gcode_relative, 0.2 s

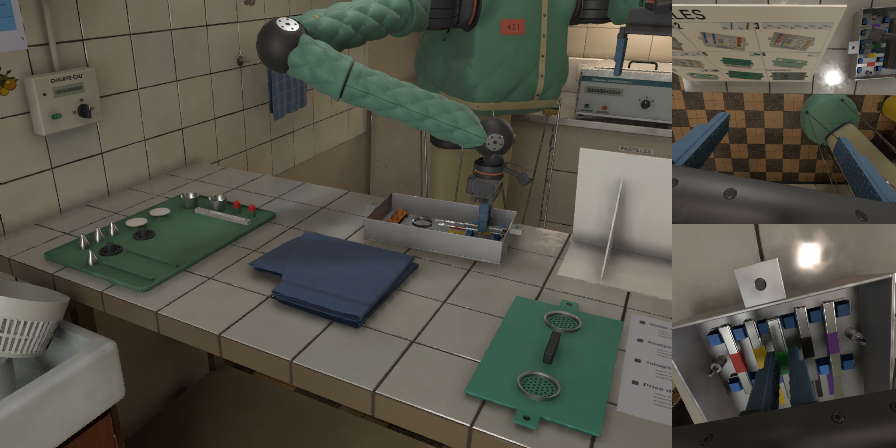R 556 -270 46, 0 0 -100, 80 -59 0, 11. L 657 4 397, 0 0 -100, -81 -59 0, 110. Base. Camera 1707 -849 589, -90 18 -40, 20 98 0

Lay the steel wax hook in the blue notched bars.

T1 G91 G1 X0.3 Y-0.1 Z-13.0 A0.0 B0.2 C0.0 S0.0
